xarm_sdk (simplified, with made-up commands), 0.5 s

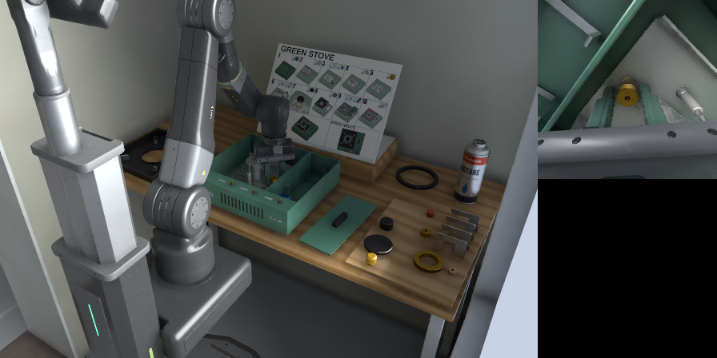R 451 -19 38, 0 0 -100, -68 73 0, 31. Base. Camera -581 -654 829, 71 45 -55, 53 -85 -1
arm.set_servo_cartesian([451.2, -18.8, 37.8, 179.9, -0.1, -137.1])
arm.set_gripper_position(242)
base.move(0.0, 0.0, 0.0)

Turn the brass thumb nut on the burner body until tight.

arm.set_servo_cartesian([451.4, -18.7, 37.8, 179.8, -0.2, -87.6])
arm.set_gripper_position(219)
base.move(0.1, 0.0, 0.0)
